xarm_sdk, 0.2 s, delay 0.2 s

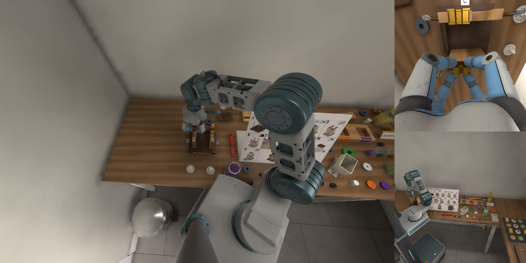R 283 411 139, -1 1 -100, -95 30 1, 26, tips 0 -23 157, 25 0 157, 0 22 156, -24 0 157. Base. Head 34 62. Camera -7 199 757, 39 26 -88, 56 -83 0
arm.set_servo_cartesian([282.8, 411.1, 139.3, 179.4, 0.4, -107.3])
arm.set_gripper_position(137)
arm.move_thumb(0.0, -22.5, 156.5)
arm.move_index(24.5, 0.0, 156.7)
arm.move_middle(0.0, 22.3, 156.5)
arm.move_ring(-23.6, 0.0, 157.1)
base.move(0.0, 0.0, 0.0)
head.move(33.9, 61.9)

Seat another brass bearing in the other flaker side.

arm.set_servo_cartesian([282.8, 411.4, 140.8, 179.5, 0.4, -107.2])
arm.set_gripper_position(189)
arm.move_thumb(0.0, -28.8, 157.0)
arm.move_index(30.8, 0.0, 157.2)
arm.move_middle(0.0, 27.8, 157.1)
arm.move_ring(-29.1, 0.0, 157.5)
